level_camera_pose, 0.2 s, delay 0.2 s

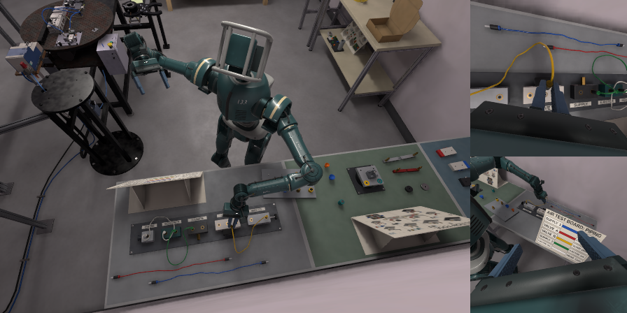R -331 738 744, 40 58 -71, -69 -32 -65, 110. L 12 1097 238, -17 88 -45, -98 -16 6, 12. Base. Camera 2099, 2 88 48, 100 -3 0
R417685436540558429431468435110 L503774309483588455402484506012 B500500500

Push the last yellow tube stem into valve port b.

L498773315477573436405497531000
